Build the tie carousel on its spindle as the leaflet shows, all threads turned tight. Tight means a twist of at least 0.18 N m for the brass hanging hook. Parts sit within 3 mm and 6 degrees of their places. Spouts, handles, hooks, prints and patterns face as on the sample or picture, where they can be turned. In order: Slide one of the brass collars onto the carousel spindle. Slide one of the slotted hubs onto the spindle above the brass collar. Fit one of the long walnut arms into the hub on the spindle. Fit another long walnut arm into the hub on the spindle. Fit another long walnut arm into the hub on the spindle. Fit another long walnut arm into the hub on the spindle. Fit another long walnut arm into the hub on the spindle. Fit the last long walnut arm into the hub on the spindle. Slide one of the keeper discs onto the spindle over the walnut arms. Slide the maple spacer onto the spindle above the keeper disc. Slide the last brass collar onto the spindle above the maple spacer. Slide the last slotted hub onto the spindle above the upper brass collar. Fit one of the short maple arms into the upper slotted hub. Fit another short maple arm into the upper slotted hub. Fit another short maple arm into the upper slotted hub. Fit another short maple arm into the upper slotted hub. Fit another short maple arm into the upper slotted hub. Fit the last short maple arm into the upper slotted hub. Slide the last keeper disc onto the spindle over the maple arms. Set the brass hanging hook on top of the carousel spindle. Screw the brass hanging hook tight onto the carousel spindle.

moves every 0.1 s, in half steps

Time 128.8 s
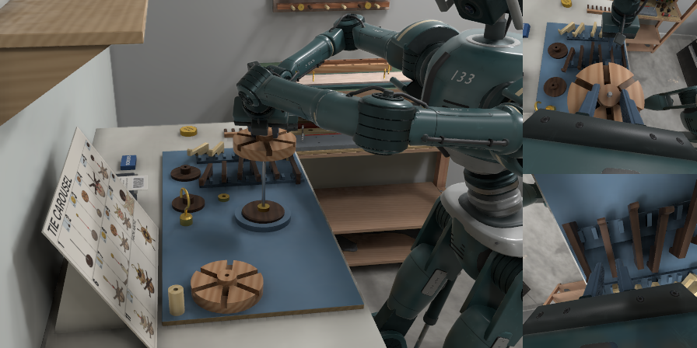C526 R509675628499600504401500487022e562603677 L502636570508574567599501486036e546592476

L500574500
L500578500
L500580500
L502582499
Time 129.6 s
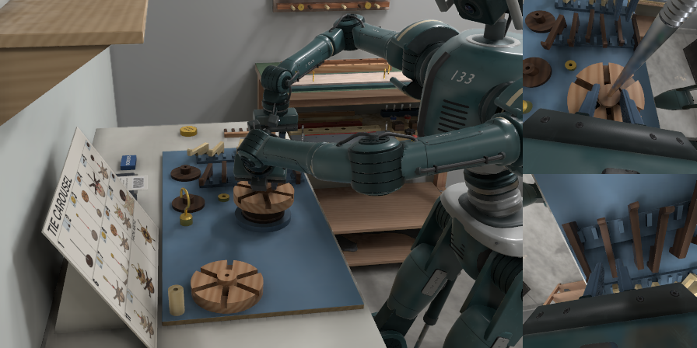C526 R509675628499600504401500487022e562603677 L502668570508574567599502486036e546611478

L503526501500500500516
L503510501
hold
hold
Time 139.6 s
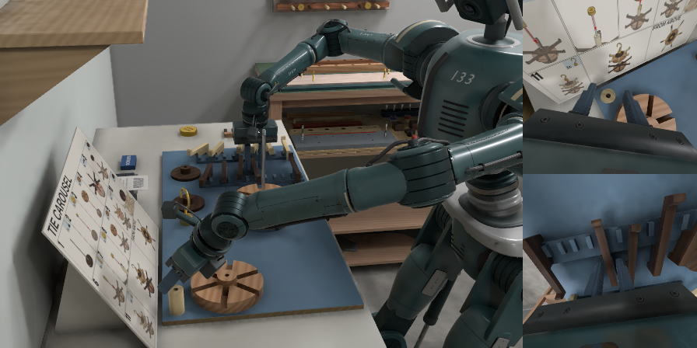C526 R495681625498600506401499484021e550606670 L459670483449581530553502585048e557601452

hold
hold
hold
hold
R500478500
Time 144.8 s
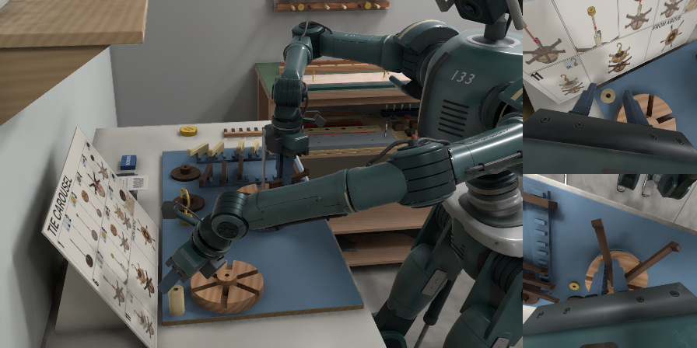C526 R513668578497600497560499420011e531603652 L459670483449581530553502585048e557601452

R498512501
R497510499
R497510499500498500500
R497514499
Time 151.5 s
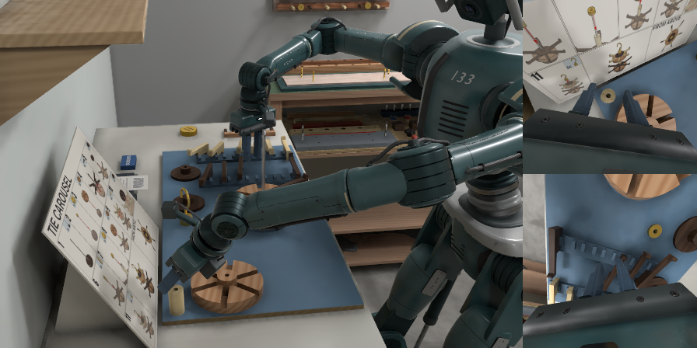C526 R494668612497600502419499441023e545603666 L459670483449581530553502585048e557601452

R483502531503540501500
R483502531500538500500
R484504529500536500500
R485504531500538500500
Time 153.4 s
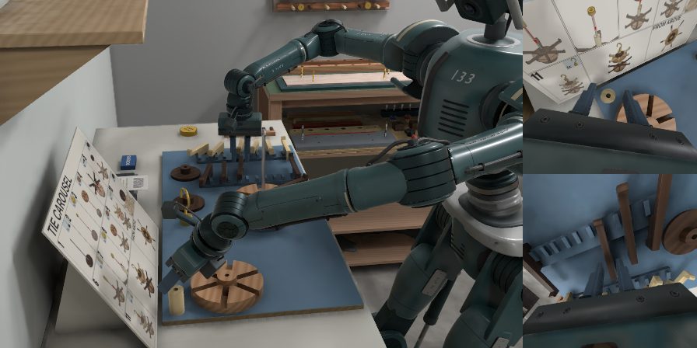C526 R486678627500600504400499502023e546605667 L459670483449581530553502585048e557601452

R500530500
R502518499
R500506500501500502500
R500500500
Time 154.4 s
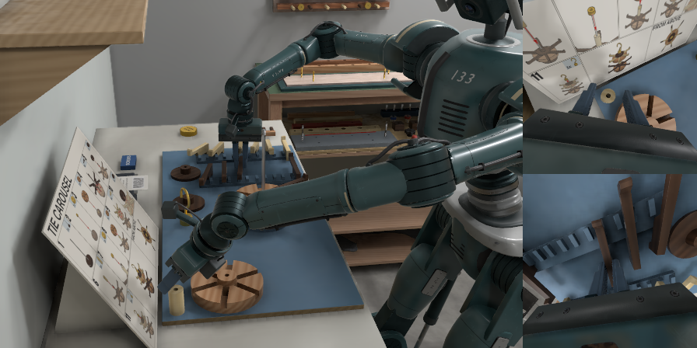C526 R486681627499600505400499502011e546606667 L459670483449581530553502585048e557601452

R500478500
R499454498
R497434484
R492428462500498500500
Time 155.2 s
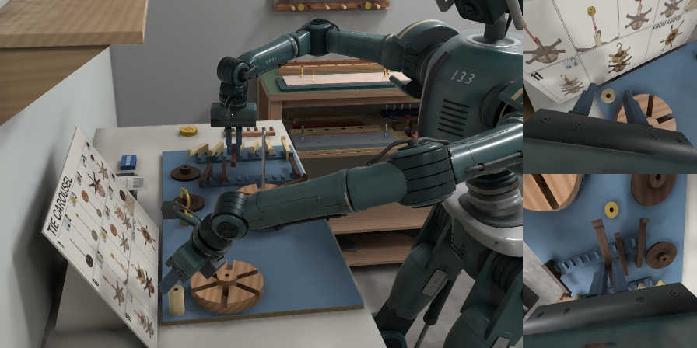C526 R482664608499600504400499499011e536603658 L459670483449581529553502585048e557601452

R477484399500494500500
R479484398498494501500
R484486395498496501500
R489488396498496501500
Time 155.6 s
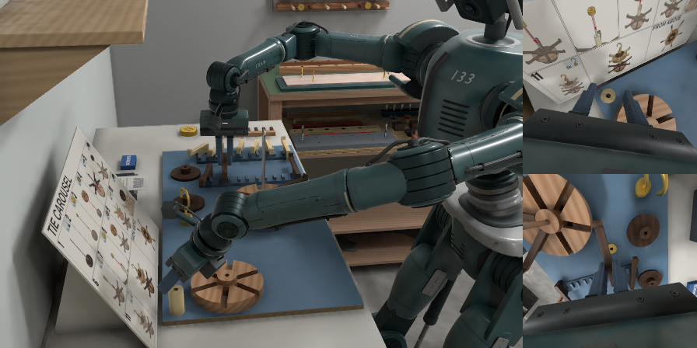C526 R478661586499600504400499495011e526601642 L459670483449581529553502585048e557601452

R497488394498496501500
R505490397500496500500
R511494412500496500500
R517498425498496501500
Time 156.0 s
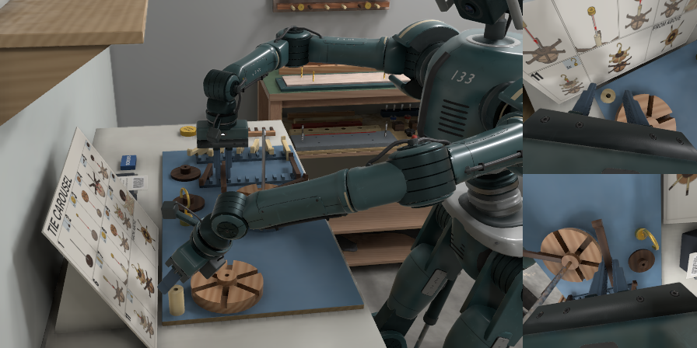C526 R478659567499600504400499492011e519601626 L459670483449581529553502585048e557601452

R527500429498496501500
R542502427498494501500
R567504444500494500500
R587506468500494500500e499496503
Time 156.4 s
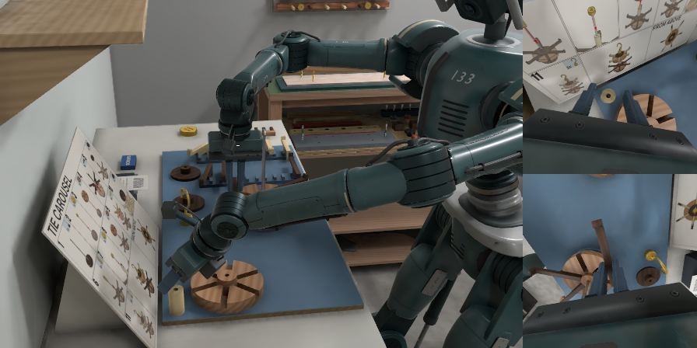C526 R488659550498600503401499488011e518601618 L459670483449581530553502585048e557601452

R588510496e502498523
R571516512497498499500e505504531
R544530515499498498500
R517532510
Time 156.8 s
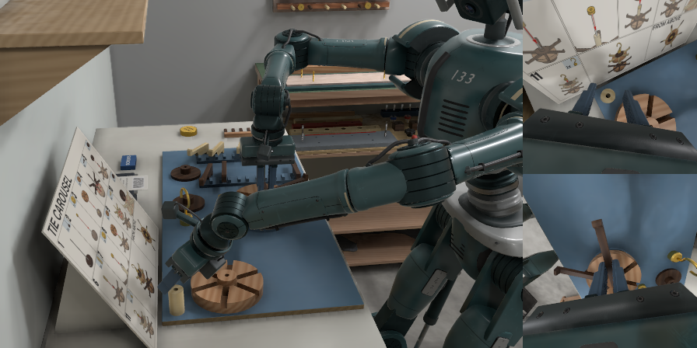C526 R503663551498600503401498486011e519602623 L459670483449581530553502585048e557601452

R504522505
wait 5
R500500500
hold
hold
R501502502
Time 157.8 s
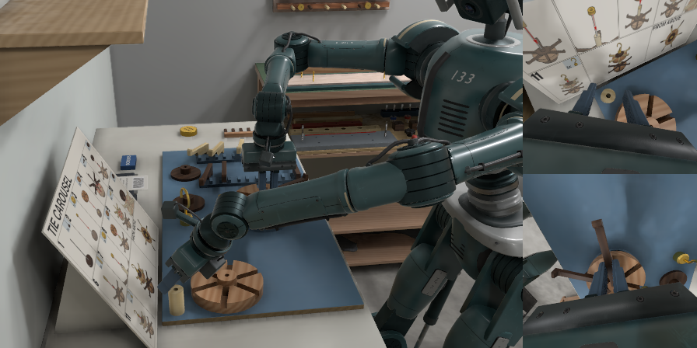C526 R503666552498600503401499486011e519603624 L459670483449581530553502585048e557601452

R499506503
R499508503
R499510503
R501510502499500498500
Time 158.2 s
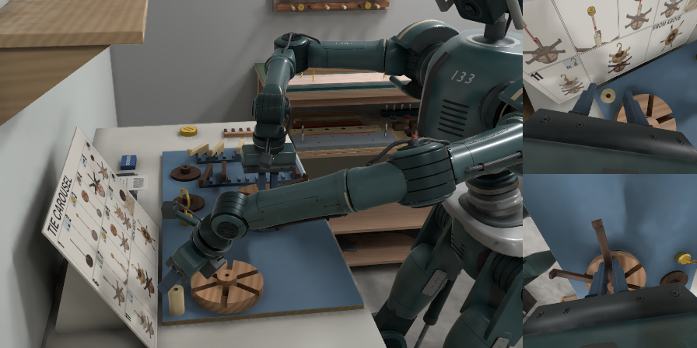C526 R503667552498600503401499486011e519604624 L459670483449581530553502585048e557601452

R501510502
R500510500
R498510501
R499510503
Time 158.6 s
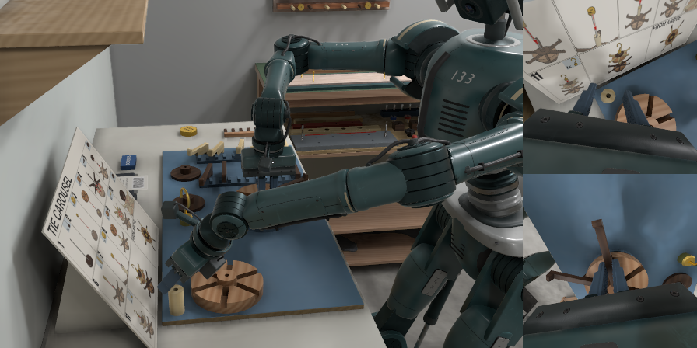C526 R503670552499600503401500486011e519605624 L459670483449581530553502585048e557601452

R499510503
R501510502500502500500
R500510500
R500508500
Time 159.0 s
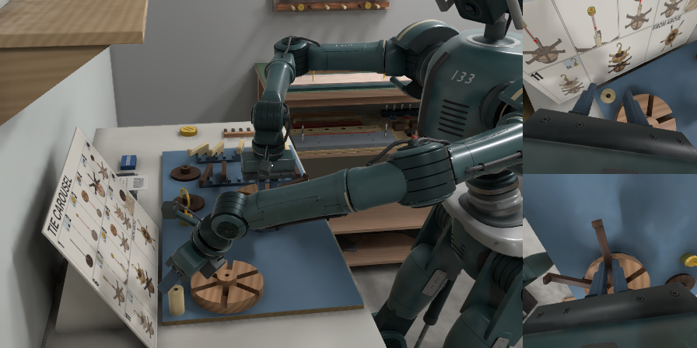C526 R503672553499600503401500487011e519606624 L459670483449581530553502585048e557601452

hold
R500500500500500500510
R500500500500500500509
hold
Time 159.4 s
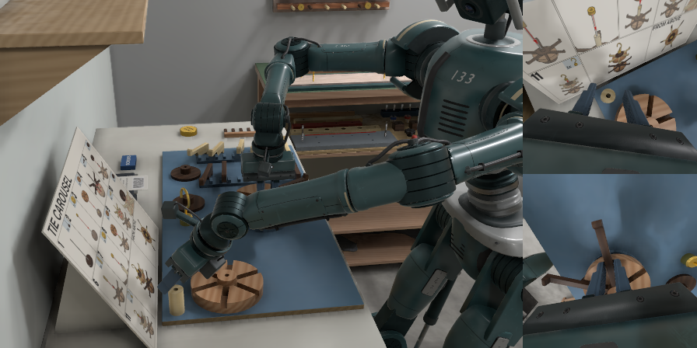C526 R503672553499600503401500487020e519607624 L459670483449581530553502585048e557601452

hold
hold
hold
R500476500
R492456497500500500503
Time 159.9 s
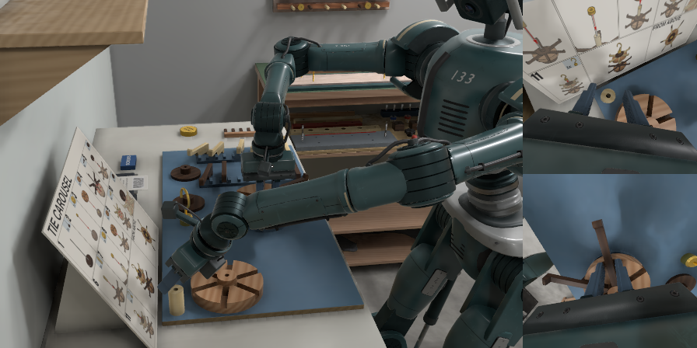C526 R503672553499600503401500487020e519606624 L459670483449581530553502585048e557601452

R459456486
R427468478500502500500
R410482498498504501500
R410490529
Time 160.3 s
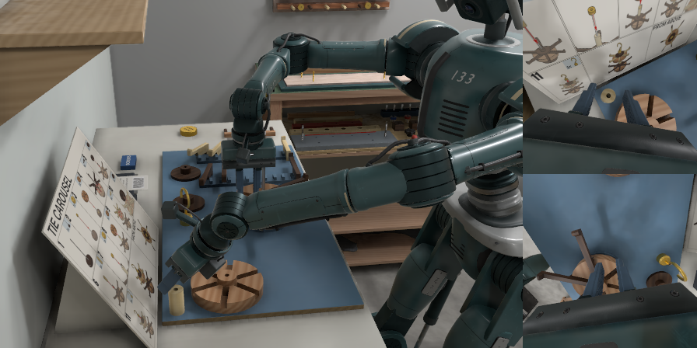C526 R493663550499600502401500488023e518603619 L459670483449581529553502585048e557601452

R431496557498504501500
R456500570
R471502578498502501500
R475502587498502501500
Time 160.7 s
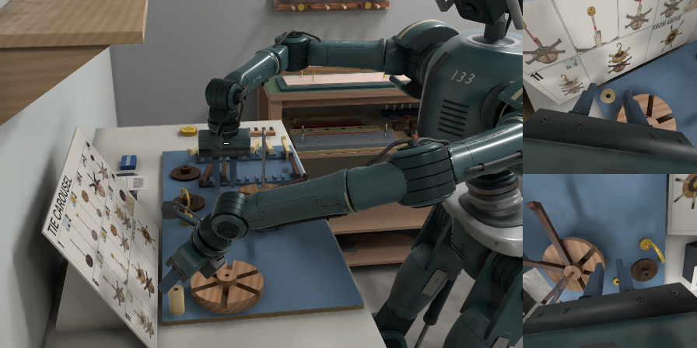C526 R479663564499600501400499490023e520603627 L459670483449581530553502585048e557601452

R480506598497502499500
R486510607497504499500
R493512608
R496512609500502500500e537496569
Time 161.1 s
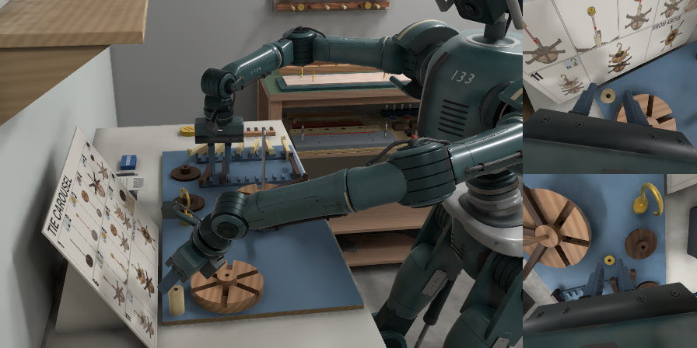C526 R475665586500600499400499493023e526604643 L459670483449581530553502585048e557601452

R500514609500504500500
R502516608
R503518606497502499500
R503520600497502499500
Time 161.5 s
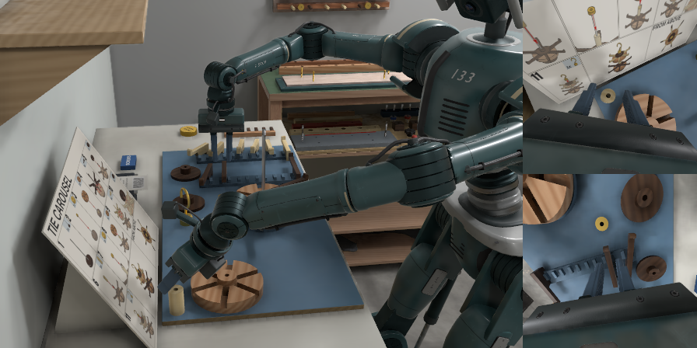C526 R475668610499600498400499494023e535604656 L459670483449581530553502585048e557601452

R503528571
R503534540500502500500
R500524515
R500510504
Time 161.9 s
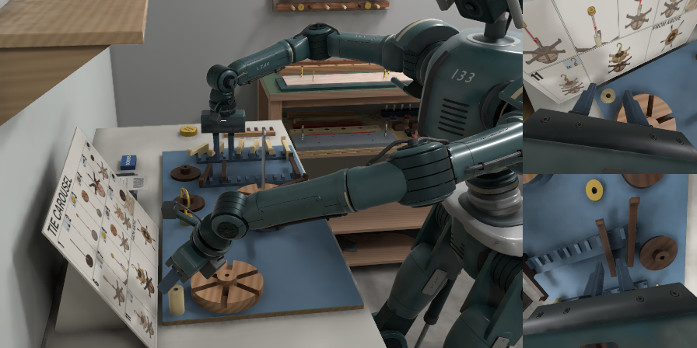C526 R476674620500600497400500496023e539606661 L459670483449581530553502585048e557601452

hold
hold
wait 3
R499512498
R501526497501500502500
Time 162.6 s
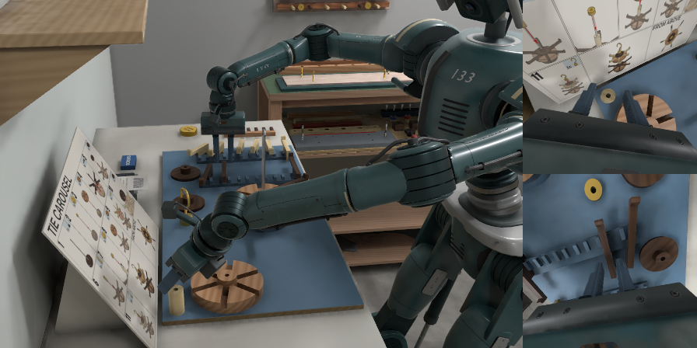C526 R476675620499600497400499496023e539606660 L459670483449581530553502585048e557601452

R502534499
R500530500
R500516500
R500506500
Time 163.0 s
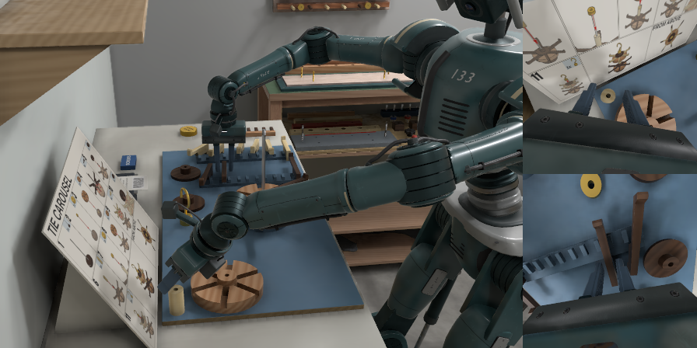C526 R476681620499600498400499496023e539608660 L459670483449581530553502585048e557601452

hold
R499500503500500500477
hold
R500500500
hold
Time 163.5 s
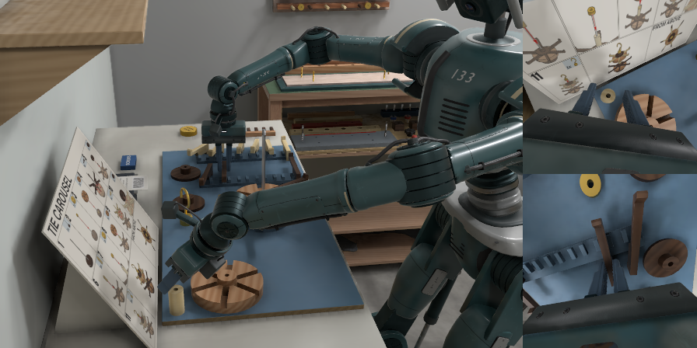C526 R476681620499600498400499496011e539608660 L459670483449581530553502585048e557601452

hold
hold
R500480500
R499458498500502500500
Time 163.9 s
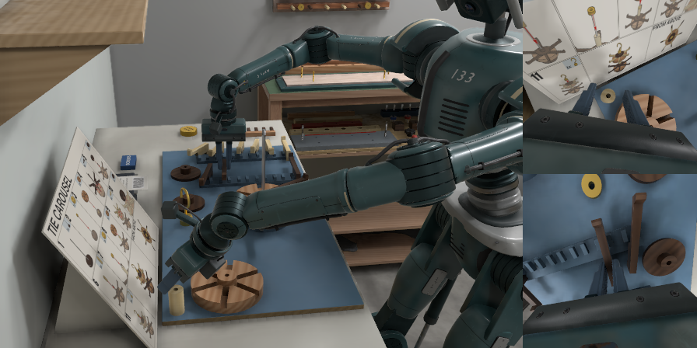C526 R476678620499600498400499496011e539608660 L459670483449581530553502585048e557601452

R501436487500506500500
R502430471502512499500
R502448445502522499500
R502478425502532499500e471486469
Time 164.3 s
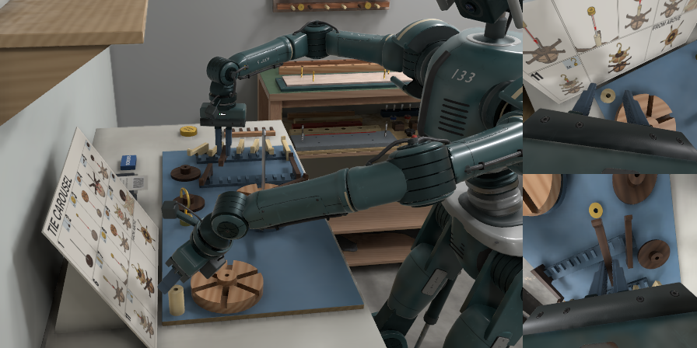C526 R476666612499600499400499508011e537604659 L459670483449581529553502585048e557601452

R502494416502536499500
R502494416500536500500
R504494415500534500500
R504494415502536499500
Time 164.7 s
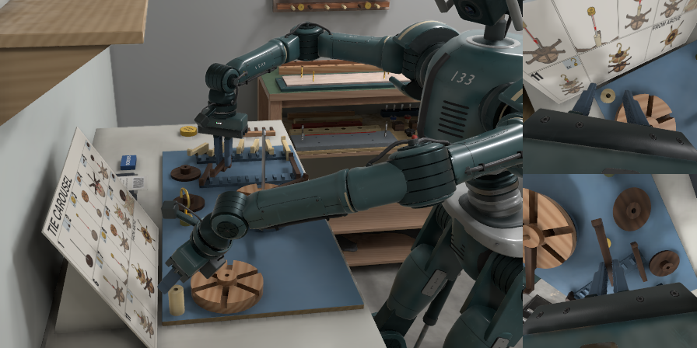C526 R477665593499600500406499534011e530603649 L459670483449581529553502585048e557601452

R505494417502536499500
R507494418500536500500
R512492418500536500500
R516490418502536499500
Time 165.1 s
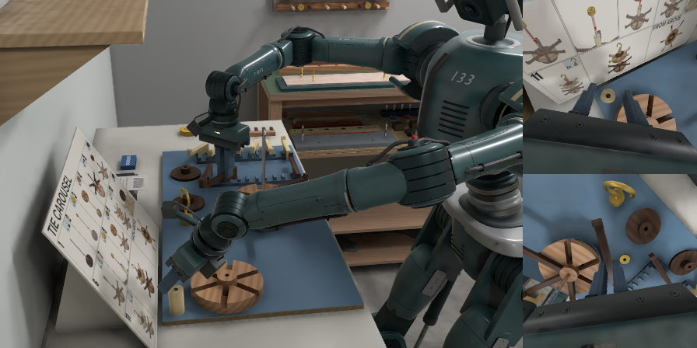C526 R479663576500600501418500558011e523603638 L459670483449581529553502585048e557601452

R521490423502534499500
R529490426500534500500
R534494434500532500500
R535500445500530500500
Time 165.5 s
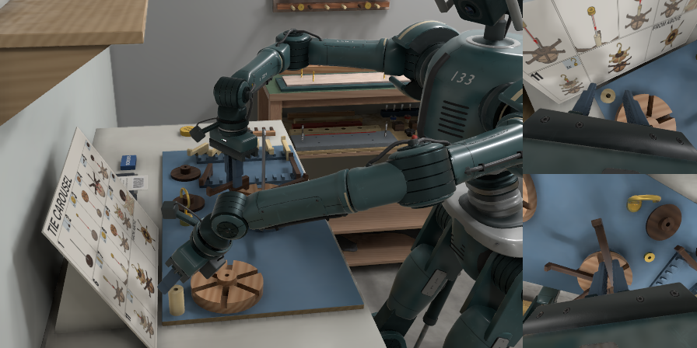C526 R486662561501600501435499576011e520603628 L459670483449581529553502585048e557601452

R524516470501518497500
R514528487499508498500
R504522498
hold
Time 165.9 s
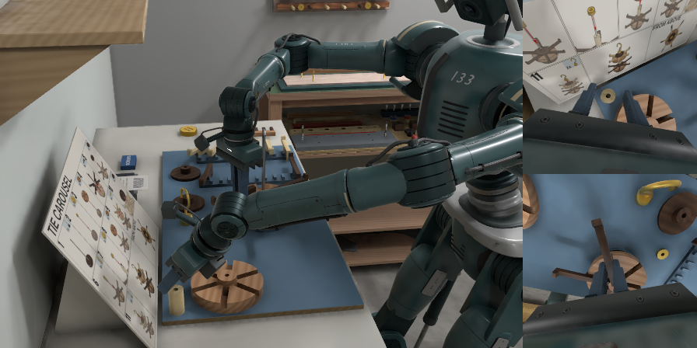C526 R488666558502600501439500580011e519605625 L459670483449581529553502585048e557601452

hold
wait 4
R503502501
R503504503502500499500
R504508505
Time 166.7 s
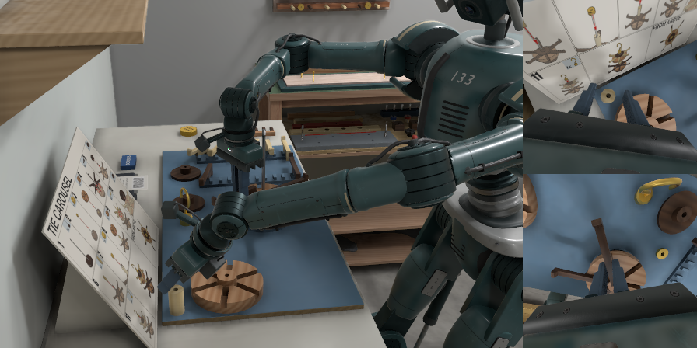C526 R489666558502600502439500580011e519605625 L459670483449581530553502585048e557601452

R503510503
R501510502
R501510502
R501510502
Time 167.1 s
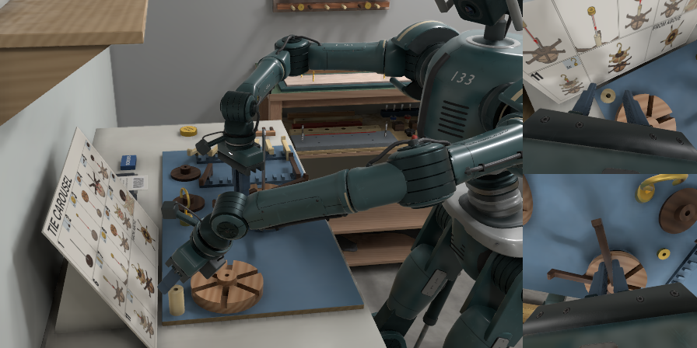C526 R489669559502600502439500580011e519606626 L459670483449581530553502585048e557601452

R503512501
R503510501500498500500
R503510501
R501510502
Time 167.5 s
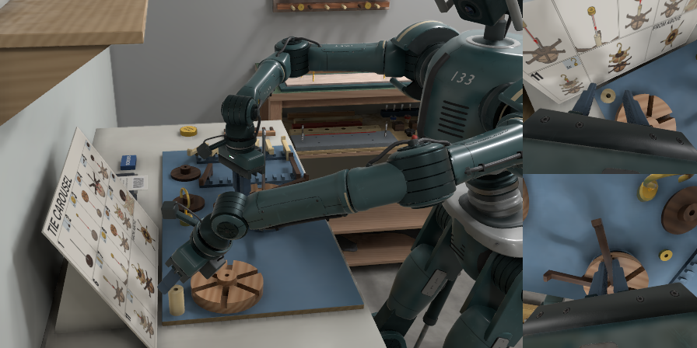C526 R489671559502600502439500579011e520607626 L459670483449581530553502585048e557601452

R501510502
R500508500
hold
R500502500500500500510
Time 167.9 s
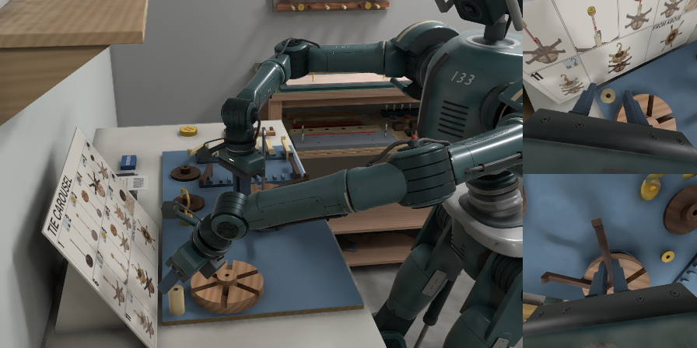C526 R489672559502600502439500579011e520608626 L459670483449581530553502585048e557601452

R501500502500500500509e500494500
Re500494500
hold
hold
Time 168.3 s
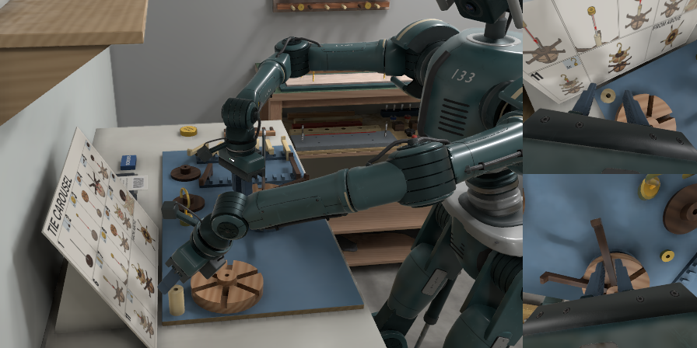C526 R489672559502600502439500579020e520607626 L459670483449581530553502585048e557601452

hold
hold
R499480498500500500497
R497462503500498500500
R484462527500488500500
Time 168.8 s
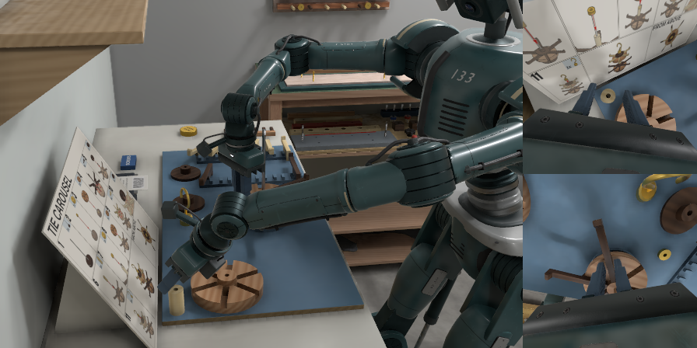C526 R489669559502600502439500579017e520605626 L459670483449581530553502585048e557601452

R469476553498478501500
R456490574498470501500
R453502582500466500500
R453508586500464500500
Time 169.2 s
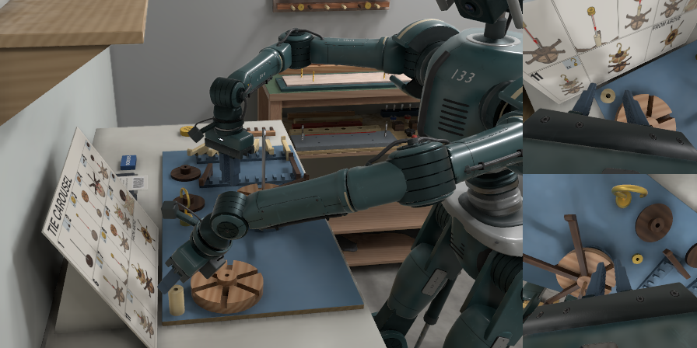C526 R481665573501600501424500565017e522604635 L459670483449581530553502585048e557601452

R457510587498464501500
R463510589498466501500
R465508590500466500500
R468508591500464500500
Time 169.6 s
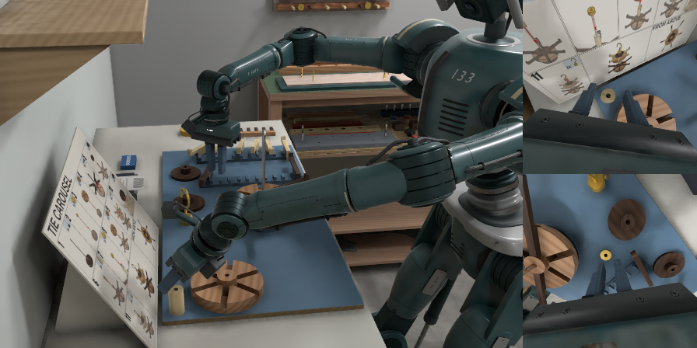C526 R473667590500600501411500546017e526605643 L459670483449581530553502585048e557601452

R472508591498464501500
R474510590498466501500
R476514585498468501500
R483524556500478500500
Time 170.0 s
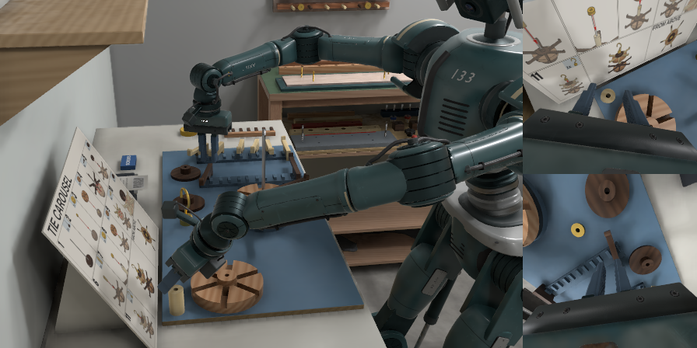C526 R466669611500600499402500519017e530606650 L459670483449581530553502585048e557601452

R491530530501488502500
R498522510501494502500
hold
R500500500
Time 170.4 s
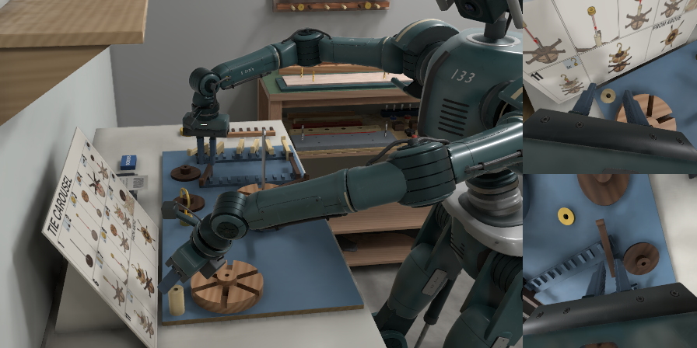C526 R465674615499600500401499514017e531607651 L459670483449581530553502585048e557601452

R500500500
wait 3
R500514500
R498528501
R498534501
